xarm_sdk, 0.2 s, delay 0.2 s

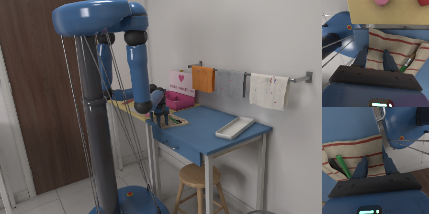R 331 10 803, 4 0 -100, -98 17 -3, 46. L 350 142 803, 3 0 -100, 98 -17 3, 46. Base. Camera -519 -1444 1431, 48 83 -29, 85 -52 -7
right.set_servo_cartesian([330.7, 10.1, 803.1, -178.0, 0.5, -99.9])
right.set_gripper_position(412)
left.set_servo_cartesian([349.6, 141.9, 803.0, 178.3, -0.1, 80.2])
left.set_gripper_position(416)
base.move(0.0, 0.0, 0.0)

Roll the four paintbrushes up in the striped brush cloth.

right.set_servo_cartesian([330.8, 9.6, 800.7, -177.6, 0.4, -100.0])
right.set_gripper_position(339)
left.set_servo_cartesian([350.1, 142.0, 800.1, 178.2, -0.4, 80.2])
left.set_gripper_position(340)
base.move(-0.1, 0.0, 0.0)
